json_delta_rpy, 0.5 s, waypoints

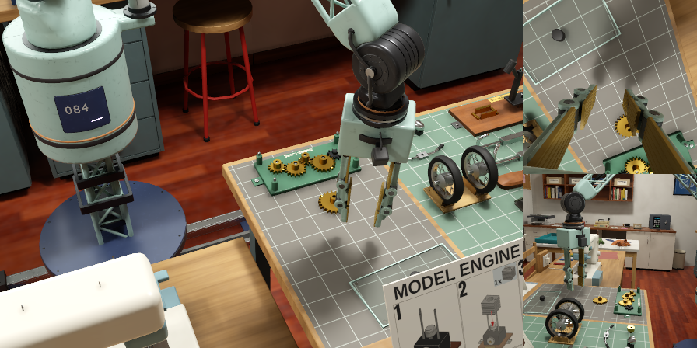R 804 442 83, -3 -1 -100, -54 -84 2, 50. Camera 1496 -24 907, -70 26 -67, 37 93 -1

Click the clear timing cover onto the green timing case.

{"arm": {"position": {"x": 140.6, "y": 40.7, "z": -11.8}, "rotation": {"roll": 0.6, "pitch": -1.4, "yaw": 2.0}}}
